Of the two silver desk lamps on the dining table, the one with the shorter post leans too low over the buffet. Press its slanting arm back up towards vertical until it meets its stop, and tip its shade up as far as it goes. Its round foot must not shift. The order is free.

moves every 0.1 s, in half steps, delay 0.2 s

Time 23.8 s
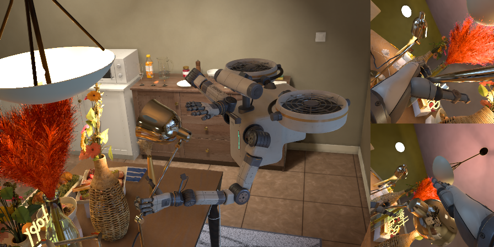C525 R496682646418549472477425438028t556604574i527641600m504654602r482645597l460623586e502657728 L434741599405491530529518594081t576514607i523419605m504416611r487422606l472428592e545770633

L497514497512500486500t503488502
Lt503488502
hold
L497514497514498488500
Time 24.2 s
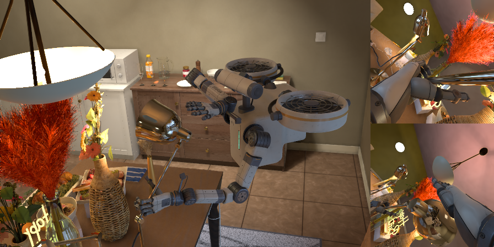C525 R497682646418549472477425438028t556604574i527641600m504654602r482645597l460623586e502657728 L434741599405493530529515594078t577510607i523419605m504416611r487422606l475426592e543770636

L496518495521500483500t498504500
L496520495527500476500t496506500e475496539
L496524495530500472500t496505500e473494535
L494526496531498470500t499496501e474492530
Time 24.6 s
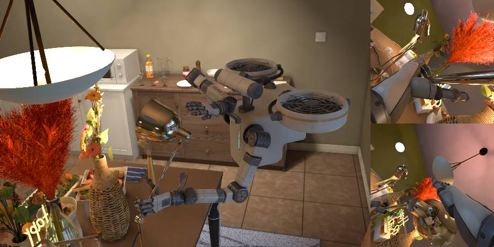C525 R497682646418549471477425438028t556604574i527641600m504654602r482645597l460623586e502657728 L434741599405494530529513595081t576513606i523419605m504416611r487422606l476424592e543770636

Lt503492500e474492530
L493524494t504492500
hold
L494522492524496479500
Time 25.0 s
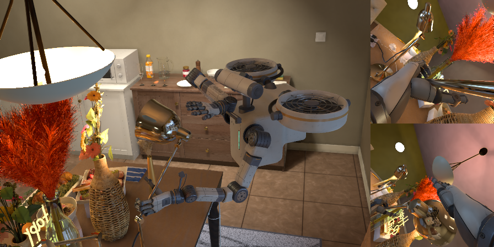C525 R497682646418549471477425438028t556604574i527641600m504654602r482645597l460623586e502657728 L434742599405497531531507595079t573511608i523419605m504416611r487422606l481420593e543770636

hold
hold
L492518492528496478500
L492516490530496474500
L488512488534494473500e460484530
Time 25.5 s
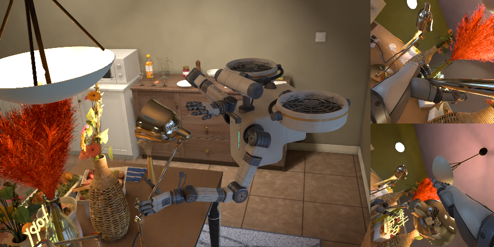C525 R497682646418549471477425438028t556604574i527641600m504654602r482645597l460623586e502657728 L434743599405498531531508595076t574508608i523419605m504416611r487422606l481420592e543770636

L487510484537494469500e457480522
L486510482539492469500e456478514
L485510480541492468500e456478503
L484510478542492465500e458474492
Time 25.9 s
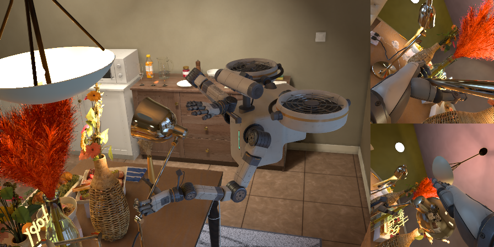C525 R497682646418549471477425438028t556604574i527641600m504654602r482645597l460623586e502657728 L433742599405504532532500595076t574508608i523419605m504416611r487421606l483419592e541768636

L484510478542492465500e458470483
L484512478542492465500e460468476
L484514478542494465500e461466473
L485516480540494466500e461464473
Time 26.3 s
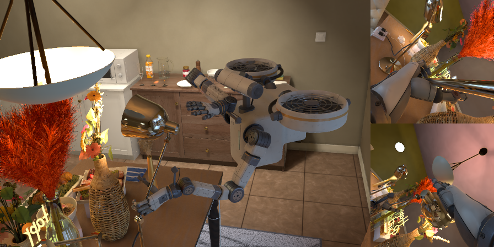C525 R497682646418549471477425438028t556604574i527641600m504654602r482645597l460623586e502657728 L431741597406509532531488594076t574508608i523419605m504416611r487421606l483419592e538766632

L485518480537494465500e463464474
L489520483536494468500e466466475
L492520486534494468500e469468478
L494522490
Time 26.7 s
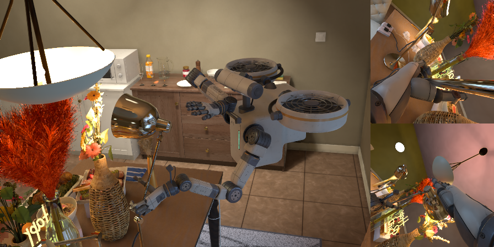C525 R497682646418549471477425438028t556604574i527641600m504654602r482645597l460623586e502657728 L429740595406514532529477593076t574508608i523419605m504416611r487422606l482419592e535762627

L496524491528496473500
hold
hold
L495526493532496472500
L493528494534496468500e472470484
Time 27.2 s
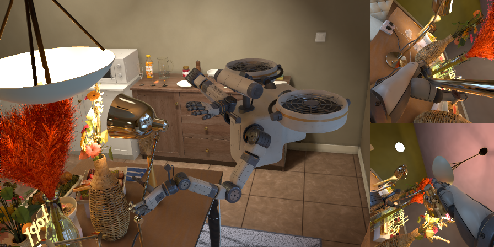C525 R497682646418549471477425438028t556604574i527641600m504654602r482645597l460623586e502657728 L429739594407515532528474592076t574508608i523419605m504416611r487422606l482420592e534761624

L490528491536496466500e470464474
L488528488537496463500e465458473
L491530489538496462500
L494530492537496465500
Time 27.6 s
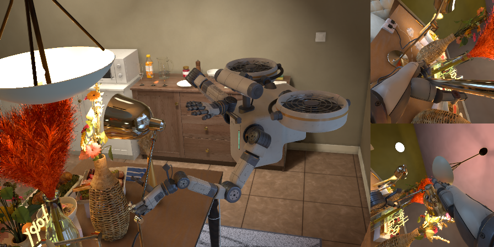C525 R497682646418549471477425438028t556604574i527641600m504654602r482645597l460623586e502657728 L428739594407517533526469591076t574508608i523419605m504416611r487422606l482420592e533759622

hold
hold
hold
L499534498529498471500
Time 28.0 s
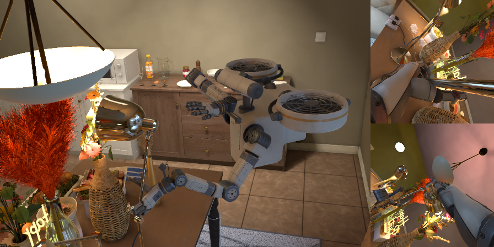C525 R497682646418549471477425438028t556604574i527641600m504654602r482645597l460623586e502657728 L427739593408520533524462589076t574508608i523419605m504416611r487422606l482420592e530756620

L500536500532498467500
L500540500534496466500
L500540500536496466500
L499540498535496464500
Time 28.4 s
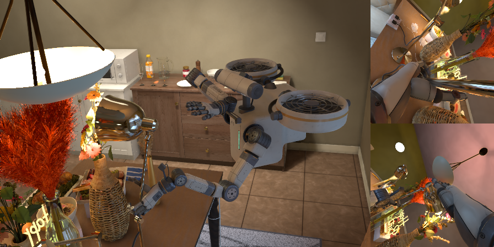C525 R497682646418549471477425438028t556604574i527641600m504654602r482645597l460623586e502657728 L427739593408521534524461589076t574508609i523419605m504416611r487422606l482419592e530756620

L499540498
hold
hold
L498534496529494475500
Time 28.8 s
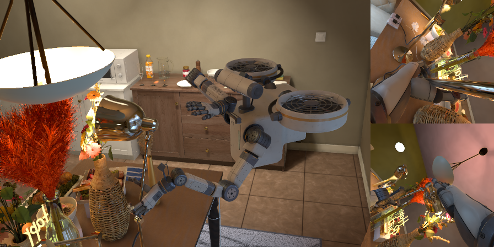C525 R497682646418549471477425438028t556604574i527641600m504654602r482645597l460623586e502657728 L427740593409523535524460588076t574508608i523419605m504416611r488421606l484418592e530755620

L498528494522494480500
L498522494517494484500
L498518494515494489500
L498514494510496494500t502503499
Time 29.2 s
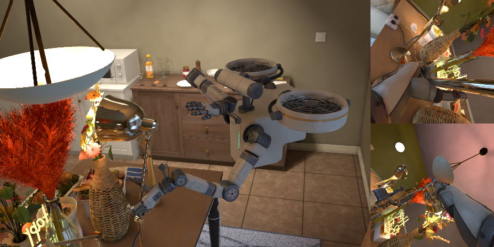C525 R497682646418549471477425438028t556604574i527641600m504654602r482645597l460623586e502657728 L427739593408521534525464590075t575508608i523419605m504416611r487422606l481421592e531756620

L498508496507496497500t503498500
L498504496503498501500t503494500
L500500494500498504500t504493498
L500496494499500507500t504493498
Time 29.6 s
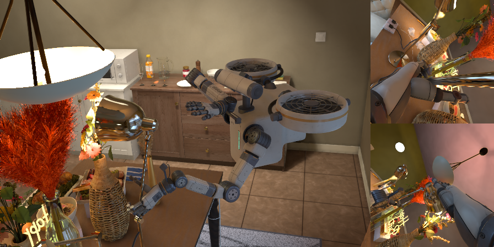C525 R497682646418549471477425438028t556604574i527641600m504654602r482645597l460623586e502657728 L426739592407519532525469592082t575514607i523419605m504416611r487422606l476425592e532757621

L501492497496500510500t503494499
L503492501487500516500
L503496503480500524500t496506503
L506502498477500527500t496508502
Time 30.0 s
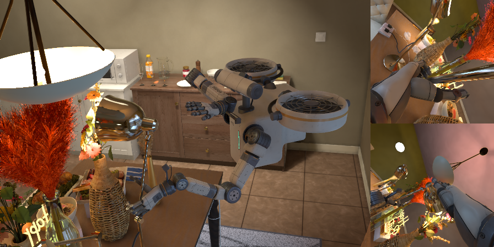C525 R496682646418549472477425438028t556604574i527641600m504654602r482645597l460623586e502657728 L426737591406514531527477594073t579505605i523419605m504416611r487422606l470430592e533759621

L510510492476500525500
L508508492t500502500
L503502497495500504500
hold
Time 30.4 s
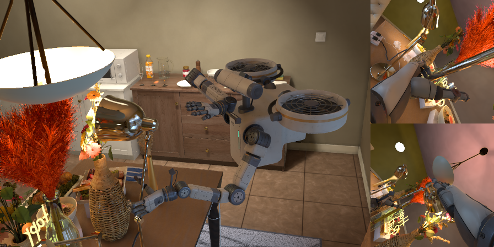C525 R496682646418549472477425438028t556604574i527641600m504654602r482645597l460623586e502657728 L428737591404501529529499596079t576511607i523419605m504416611r487422606l468431591e539763622

hold
L517502484499500503500
R500500500 L536504466496500506500
L552504448
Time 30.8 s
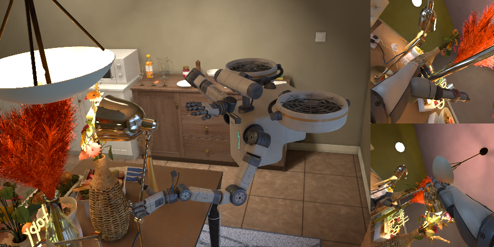C525 R496682646418549472477425438028t556604574i527641600m504654602r482645597l460623586e502657728 L428738590404500529529501596078t577511607i523419605m504416611r487422606l468431591e539763622

L563500439499500503500
L570500440
L575500447
L577500461
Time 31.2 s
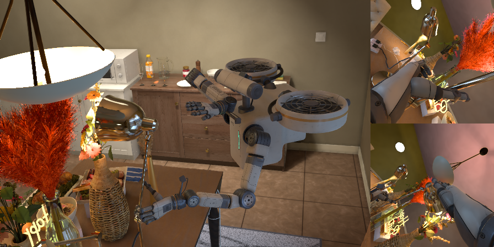C525 R496682646418549472477425438028t556604574i527641600m504654602r482645597l460623586e502657728 L440738578404498529529504596079t577511607i523419605m504416611r487422606l468431591e554762610

L573500478
L556500490
L540500492
L522500495
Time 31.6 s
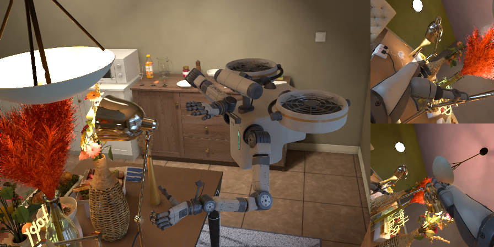C525 R496682646418549471477425438028t556604574i527641600m504654602r482645597l460623586e502657728 L455738571404498529529504596079t577511607i523419605m504416611r487422606l468431591e567761605

hold
hold
hold
hold
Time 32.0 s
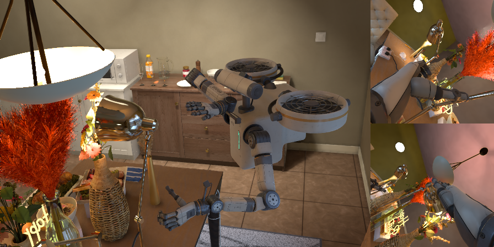C525 R496682646418549472477425438028t556604574i527641600m504654602r482645597l460623586e502657728 L460738570404498529529504596079t577511607i523419605m504416611r487422606l468431591e572760604

hold
L500500500
hold
hold
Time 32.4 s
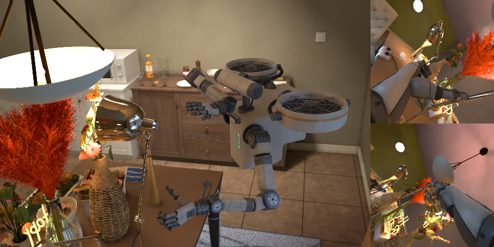C525 R496682646418549472477425438028t556604574i527641600m504654602r482645597l460623586e502657728 L460738570404498529529504596079t577511607i523419605m504416611r487422606l468431591e572760604

hold
hold
hold
hold
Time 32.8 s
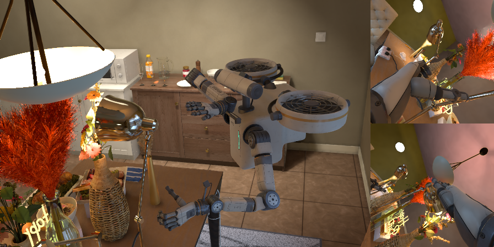C525 R496682646418549472477425438028t556604574i527641600m504654602r482645597l460623586e502657728 L460738570404498529529504596079t577511607i523419605m504416611r487422606l468431591e572760604

done
